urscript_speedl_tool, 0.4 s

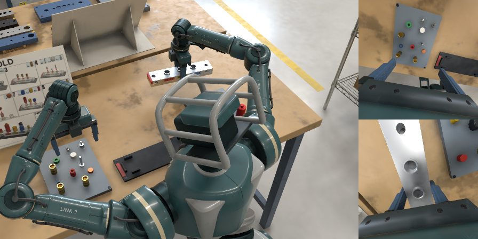R 38 1065 1300, 1 100 1, 34 0 -94, 56. L -280 960 823, 2 100 0, 88 -2 48, 110. Base. Camera 1138, 2 72 70, 100 -3 0

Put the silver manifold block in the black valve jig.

speedl(in_tool([-0.126, 0.203, -0.038, 0.01, 0.00, -0.09]), a=5) # right
rq_move(149) # right
speedl(in_tool([0.000, 0.000, 0.000, 0.00, 0.00, 0.00]), a=5) # left
rq_move(0) # left
set_base([0.000, 0.000, 0.000])
